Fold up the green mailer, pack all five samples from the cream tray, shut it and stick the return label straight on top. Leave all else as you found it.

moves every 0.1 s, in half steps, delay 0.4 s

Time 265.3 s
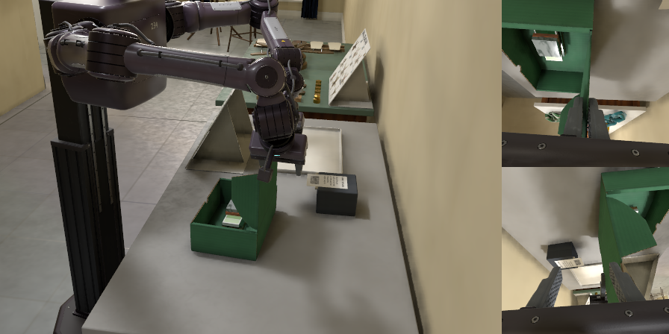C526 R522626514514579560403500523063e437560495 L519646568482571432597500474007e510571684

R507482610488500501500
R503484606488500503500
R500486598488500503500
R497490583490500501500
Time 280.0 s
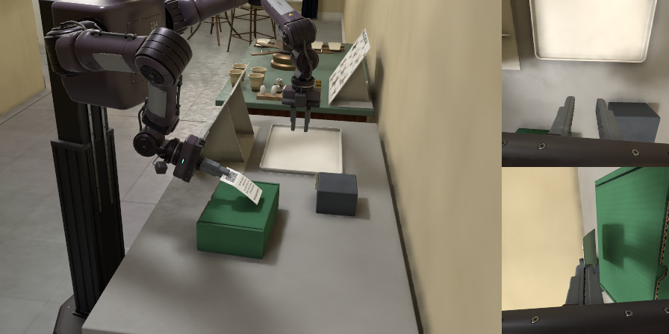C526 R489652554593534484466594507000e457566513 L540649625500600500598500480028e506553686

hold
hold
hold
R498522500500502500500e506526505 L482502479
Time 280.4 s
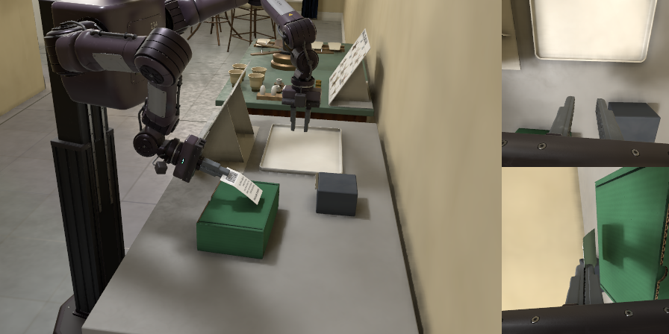C526 R489652554593534483467594507000e457566513 L540649625500600500598500480028e506553686

R496542500e511550509 L466506457
R492550499500502500500e511556513 L455510435
R490546499e509552513 L444512424
R486542501e507550511 L439514419
R486536503500500500513e505542512 L437514419500500498500
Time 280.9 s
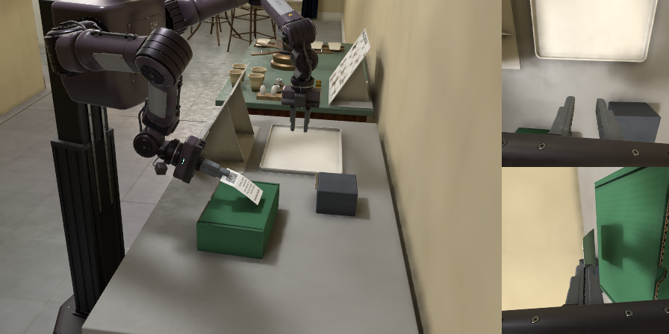C526 R489653554593534483467594507000e457568513 L540649625500600500598500480028e506553685

R490522503e503524508 L439514419
R496506500 L439514417500500500500
L441514418
L444512422
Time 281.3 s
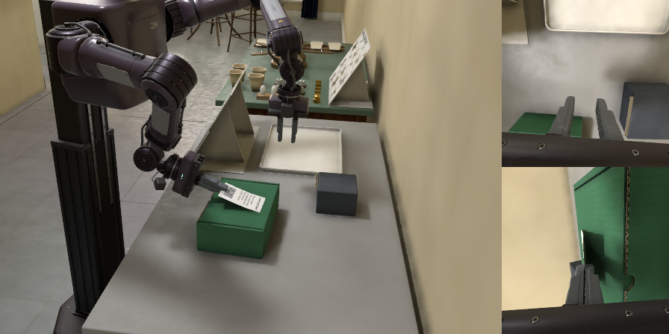C526 R488664554592534482467594507000e459580515 L528652608500600500598500480028e510554674

L453510436
L464508455
L480504478e496500474
hold
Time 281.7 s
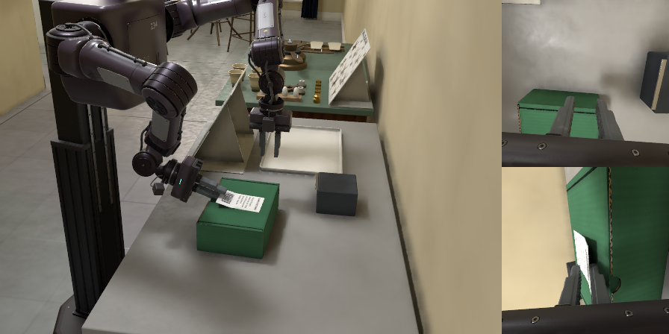C526 R487667554592534482467594507012e459583516 L515655590500600500598500480028e511557657

hold
hold
hold
hold
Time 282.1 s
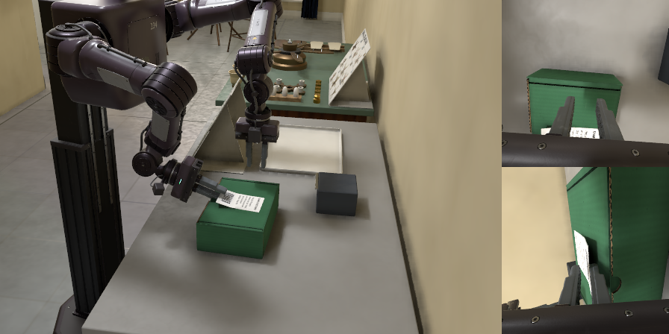C526 R487667554593534482467594507012e459583516 L507657579500600500598500480028e510559647

R480496504
R464490507 L498500496
R454486508 L492504479
R453482510 L488508455
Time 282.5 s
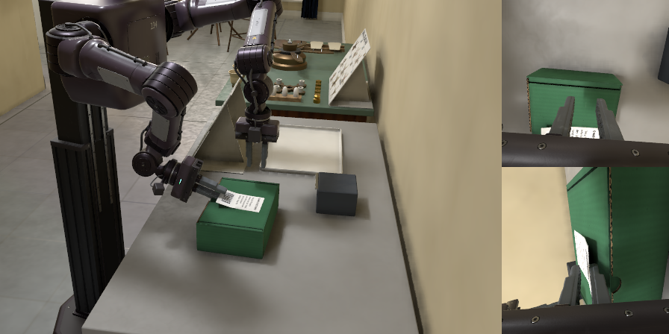C526 R487667554593533482467594507012e459583516 L508657579500600500598500480028e510558647

R455484510 L484514429
R464486507 L481518415
R480492504 L481522413
L482528423
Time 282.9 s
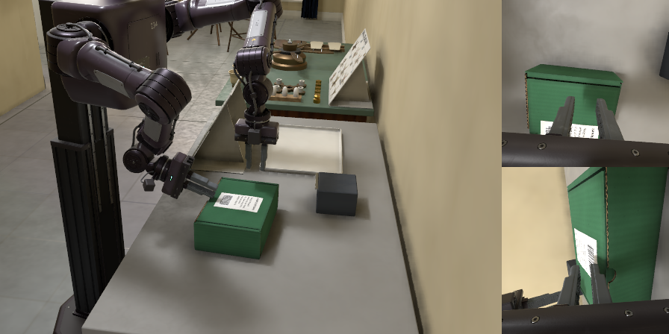C526 R480665555592535482466594507013e456586512 L507658576500600500598500480028e510559645

R498498504 L488538453
L497544484e483526469
L500536502
L500522504
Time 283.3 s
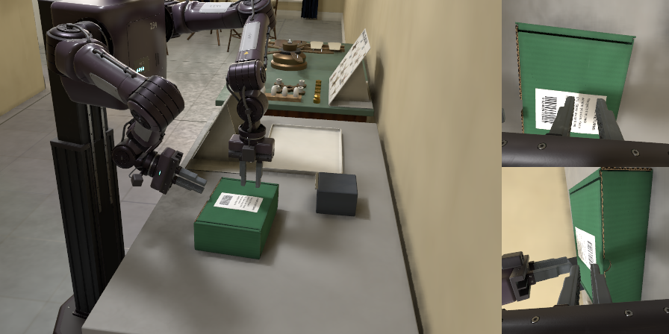C526 R473662556592534482466594507013e453589509 L503663557500600500598500480028e505564628

L498514504
L498510504
L496494504
L489478507
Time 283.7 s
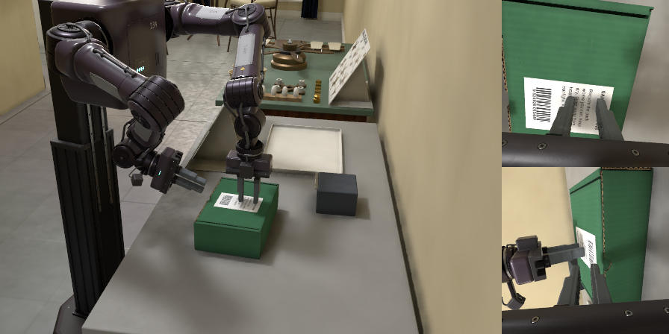C526 R474662556592534482466594507013e453589509 L502670553500600500598500480028e501569620

L465474511
L443486515
L455508512
L481526508
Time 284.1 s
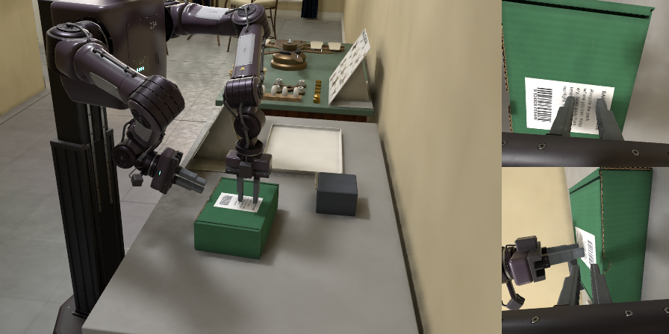C526 R474663556592534482466594507013e453589510 L502670553500600500598500480028e501569620

L496526502
L500518502
L500516502
hold
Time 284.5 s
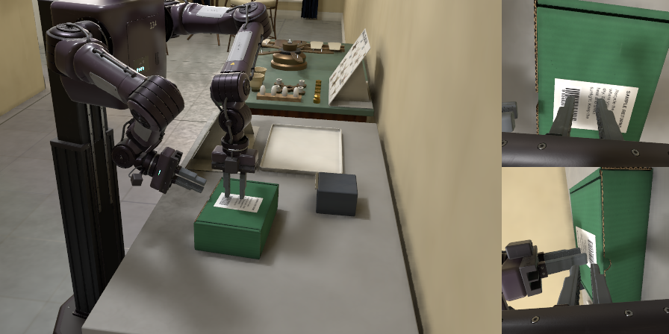C526 R473662556592534482466594507013e453589509 L493669555501600500598499480028e502568622

hold
hold
hold
hold
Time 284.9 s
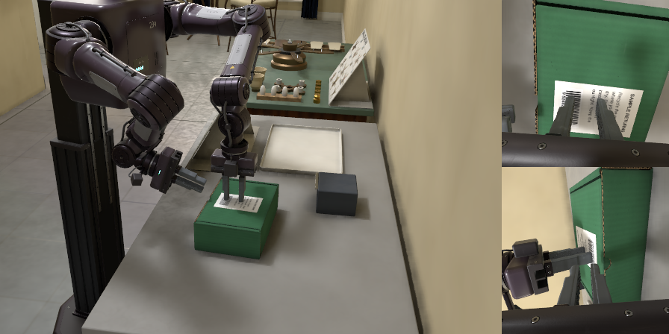C526 R473662557592534482467594507013e453588510 L493670555500600500598500480028e502570621

hold
hold
R502500502
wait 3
L500494502
L502470504e503476508
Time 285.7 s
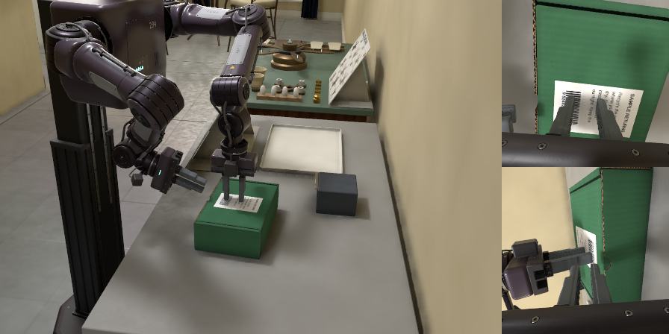C526 R474662557592534482466594507013e453588510 L493670555500600500598500480028e502570621

L507442517
R496496504500500498540 L515430537500500500540
R496496506500500498540 L527442560500500500540
R498498504500500500540 L538460575500500500540
R500500502500500500540 L542472577500500500540
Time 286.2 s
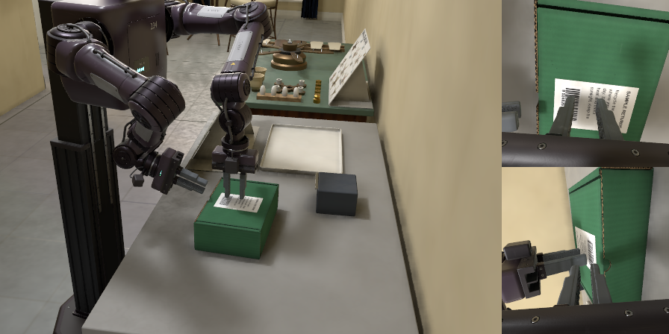C526 R474663556592535482466594507013e453589510 L494666555500600500598500480028e502568622

R500500502500500500540 L540476573500502500540e516476569
R498500502498500500540 L531480560500500500540
R496498500498500500540 L522484544500500500540
R498500500500500500540 L510490523502500500526
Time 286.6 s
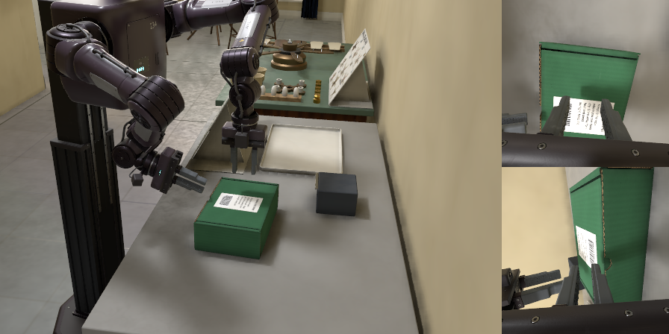C526 R474662557592534482467594507023e453589510 L501655568500600500598500480048e507560635

R498500502500500500540
R498500500500500500536 L498500500
hold
hold
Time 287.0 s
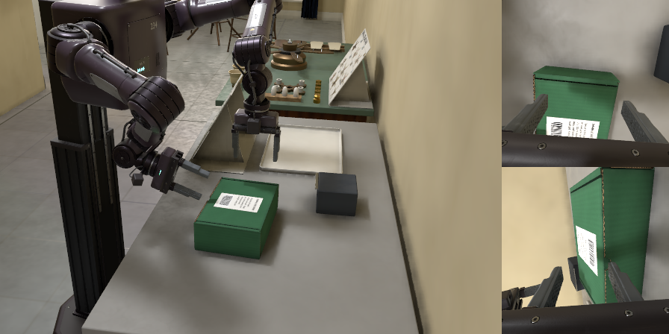C526 R474662557592534482467594507067e453589509 L507651580500600500598499480105e510556649

hold
hold
hold
R498498504 L500500504
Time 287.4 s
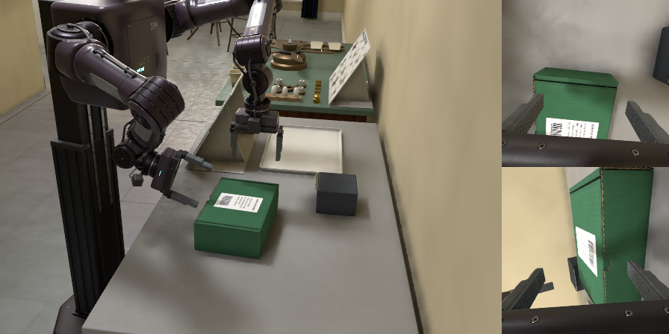C526 R474662556592534482467594507110e453589509 L507651580501600500598500480110e510556649

hold
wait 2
R498496500 L498494502
R498484500e502482502 L498482502e500484498
R498466502e502464502 L498466500e500466498
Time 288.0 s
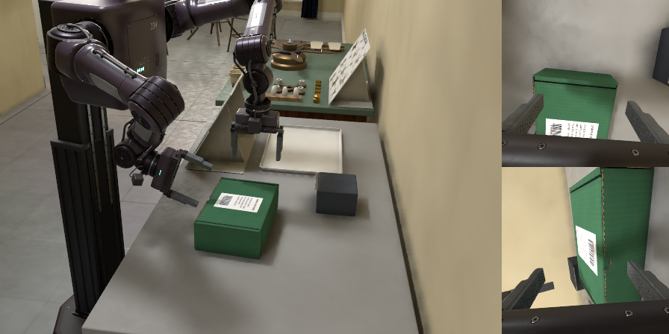C526 R474662557592534482467594507110e453589509 L507651580500600500598500480110e510556649

R498454502e500454500 L498454500e500458498
R496446502e498450496 L498448502e500456500
R498448502e500448498 L498448502e500454500
R500452502e502450500 L498452502e500456500
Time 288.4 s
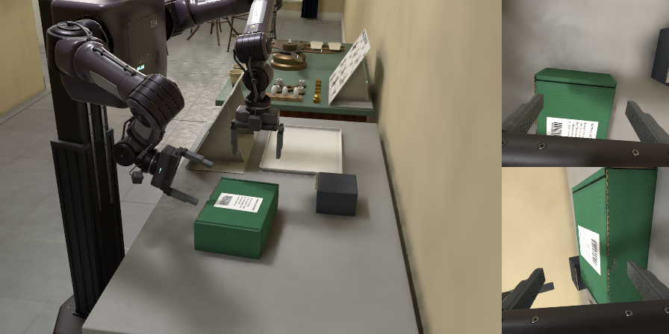C526 R474660557592534482467594507110e453588509 L507648580500600500598500480110e510554649

R500458502e502454502 L498458502e500460498
R498466500e504460506 L498464500e500464498
R498478500e507470509 L498478500e502472496
L498492502
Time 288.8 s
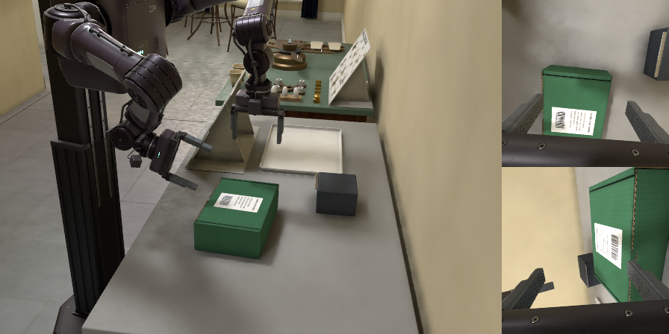C526 R474649557592534482466594507110e452577508 L507637580501600500598500480110e510544649

hold
hold
hold
hold
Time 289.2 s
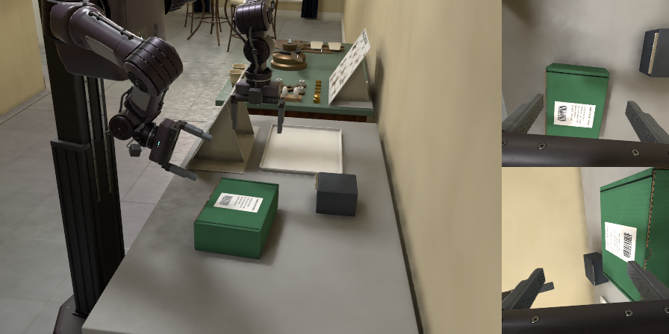C526 R474642557592534482467594507110e453569509 L507631580501600500598500480110e510536649

hold
hold
hold
hold
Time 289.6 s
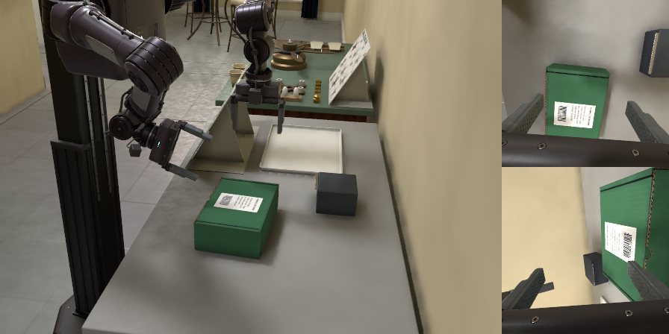C526 R474642557592534482466594507110e453569509 L507631580500600500598500480110e510535649

hold
hold
hold
hold
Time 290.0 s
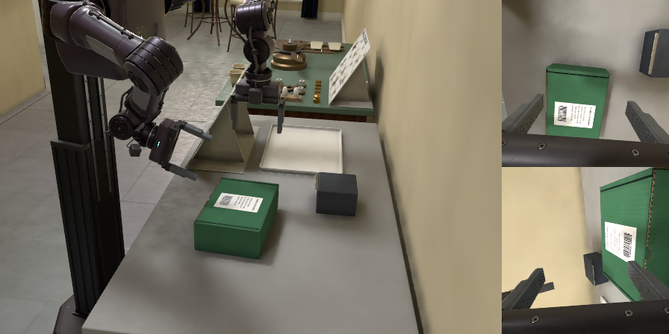C526 R474642557592534482467594507110e453569509 L507631580500600500598500480110e510535649

hold
hold
hold
hold
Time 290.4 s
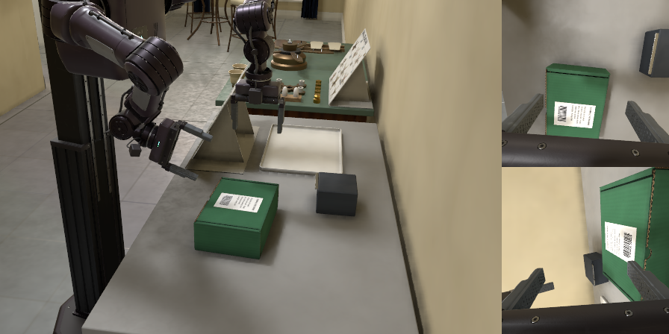C526 R474642557592534482467594507110e453569509 L507631580500600500598500480110e510535649

done
